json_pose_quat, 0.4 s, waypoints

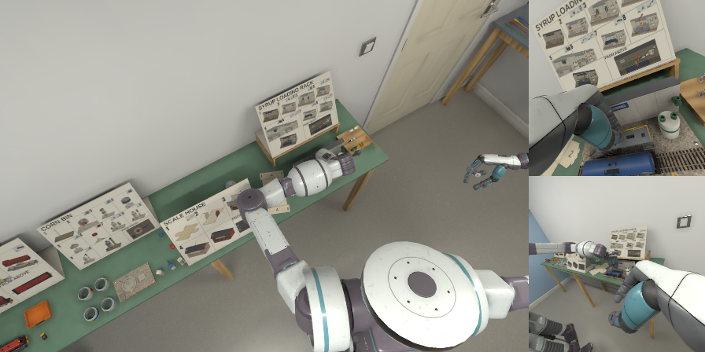R 425 -517 1203, -44 54 -71, 77 64 1, 9, tips 21 37 153, 24 79 155, 9 54 93. L 703 0 948, 6 -8 -99, -78 -62 0, 0, tips 22 -47 153, 25 -63 155, 9 -55 80. Base. Camera -15 329 2392, 43 -1 -90, -10 -99 -4
{"right": {"position": [0.425, -0.517, 1.203], "rotation": [0.340, -0.391, -0.839, -0.163], "gripper": 0.009, "thumb": [0.021, 0.037, 0.153], "index": [0.024, 0.079, 0.155], "middle": [0.009, 0.054, 0.093]}, "left": {"position": [0.703, 0.000, 0.948], "rotation": [0.024, 0.900, -0.434, 0.047], "gripper": 0.000, "thumb": [0.022, -0.047, 0.153], "index": [0.025, -0.063, 0.155], "middle": [0.009, -0.055, 0.080]}, "base": [0.000, 0.000, 0.000]}

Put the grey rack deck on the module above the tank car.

{"right": {"gripper": 0.008, "middle": [0.009, 0.055, 0.093]}, "left": {"position": [0.703, 0.000, 0.944], "rotation": [0.025, 0.901, -0.430, 0.054], "thumb": [0.024, -0.056, 0.150], "index": [0.025, -0.063, 0.153], "middle": [0.009, -0.055, 0.079]}}
